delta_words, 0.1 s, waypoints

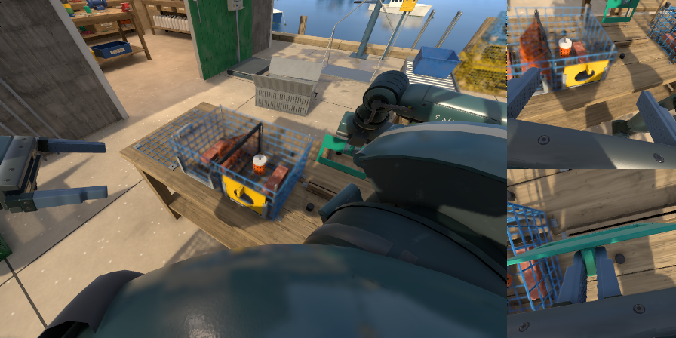R 295 356 399, 16 96 25, 85 0 -53, 11. L -274 227 208, 77 44 46, 51 2 -86, 110. Base. Head -38 48. Camera 633, 0 74 67, 100 0 0

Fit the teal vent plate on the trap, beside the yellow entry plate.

R left 67 up 78 away 7 ccw 1 close 11 L right 0 B500500500 E502499
